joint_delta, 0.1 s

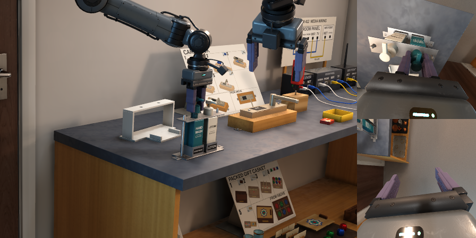R joints 36 47 -47 96 -69 -17 -124, 477 -202 378, 14 41 -90, 88 -47 -8, 94. L joints -9 5 13 82 -24 -73 147, 349 340 157, 0 0 -100, -70 -72 0, 31. Torso joints 786. Camera 204 -1480 580, 5 97 -25, 100 -4 6

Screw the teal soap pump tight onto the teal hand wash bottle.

L501501498496505503501469
